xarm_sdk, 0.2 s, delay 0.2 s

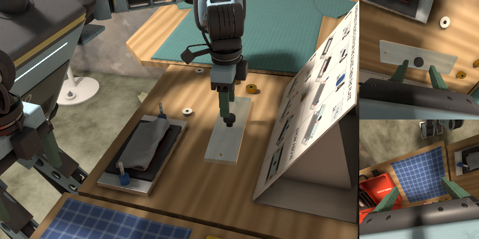R 359 -261 192, 0 0 -100, 0 100 0, 110. L 518 193 74, 0 0 -100, -15 99 0, 54. Camera 799 -549 635, -39 70 -60, 90 42 -9
right.set_servo_cartesian([358.8, -261.1, 192.3, -180.0, 0.0, 180.0])
right.set_gripper_position(850)
left.set_servo_cartesian([518.0, 192.9, 74.1, 179.9, 0.1, -171.4])
left.set_gripper_position(416)

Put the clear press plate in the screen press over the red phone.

left.set_servo_cartesian([520.5, 194.3, 32.8, 179.9, -0.1, -170.1])
left.set_gripper_position(409)
